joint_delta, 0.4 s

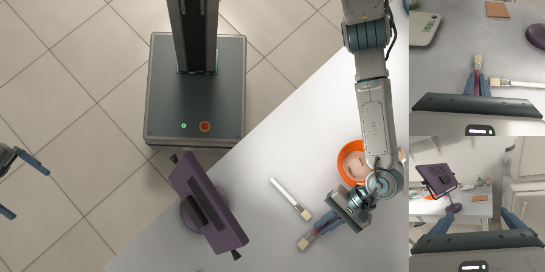R joints -4 37 87 -61 58 -88, 535 -340 195, 53 83 -18, 83 -55 -6, 110. L joints 6 26 70 -107 55 -74, 586 373 22, 53 -52 -67, -71 -71 0, 10. Torso joints 878. Camera 578 66 1030, -22 -1 -97, -4 100 0

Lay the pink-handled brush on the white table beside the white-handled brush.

L501498494499499496512
